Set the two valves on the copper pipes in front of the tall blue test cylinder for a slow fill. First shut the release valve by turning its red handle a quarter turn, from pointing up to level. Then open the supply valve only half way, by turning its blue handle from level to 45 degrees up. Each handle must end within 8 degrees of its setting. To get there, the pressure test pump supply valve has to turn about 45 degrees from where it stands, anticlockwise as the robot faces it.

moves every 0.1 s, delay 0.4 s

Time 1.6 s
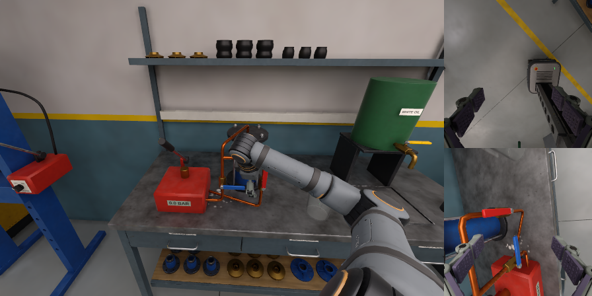C528 R531604386528582550481556419106e584579321 L380593236500600500575500566106e409509164

hold
hold
hold
hold
hold
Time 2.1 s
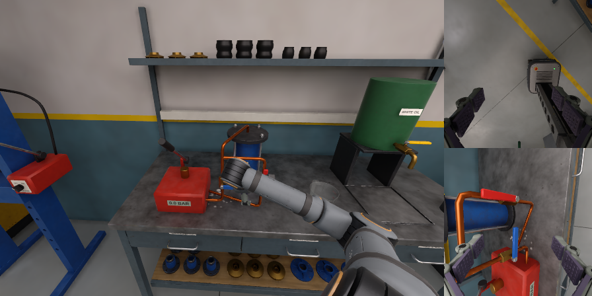C528 R525609386526571565497568427106e582591317 L380593236500600500575500566106e409509165

R502499498
R502498497
hold
R502498498
hold
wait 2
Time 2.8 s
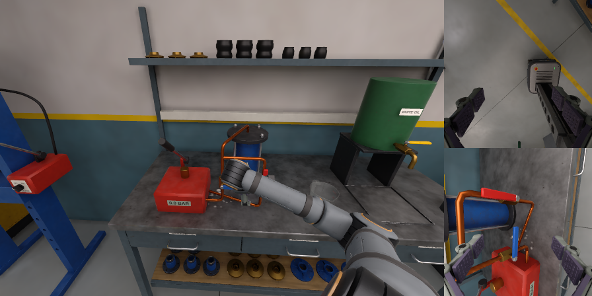C528 R525609386526570566497569428106e582590317 L380593236500600500575500566106e409509164

R504504504505498495485
R508508509511496488470
R515512511518493478500
R521512510522491469460
R525509506523489463468
R526506502523489459467
